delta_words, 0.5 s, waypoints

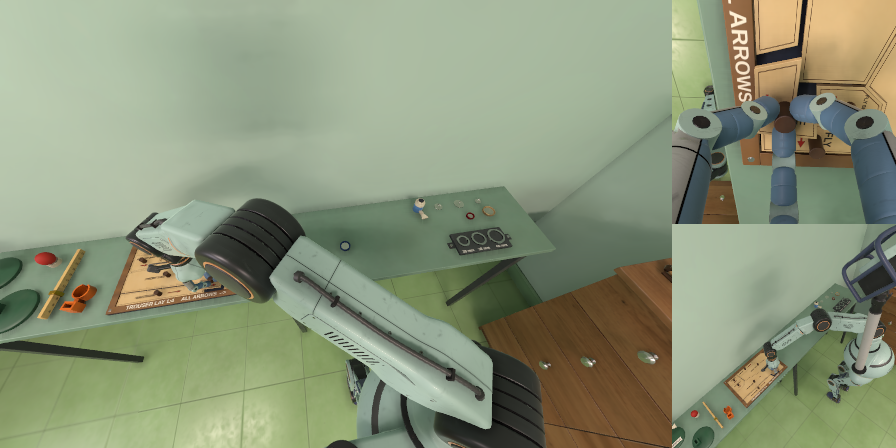R -388 660 257, 0 100 -1, 31 1 95, 11, tips 0 -12 147, 12 7 147, -13 7 147. Base. Camera 713, 0 82 57, 100 0 0

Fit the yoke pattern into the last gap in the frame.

R down 8 away 1 tipaway 0 close 11t500504498i494496497m506496497 B500500500
